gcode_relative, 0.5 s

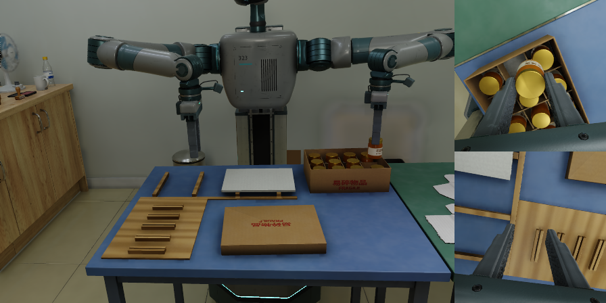R 544 -186 186, 0 0 -100, 100 4 0, 47. L 384 401 163, 0 0 -100, 97 -26 1, 43. Base. Camera 1677 62 603, -93 -12 -35, -11 99 -5

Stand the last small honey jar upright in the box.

T2 G91 G1 X-13.7 Y0.8 Z-1.4 A0.2 B0.0 C0.9 S30.2
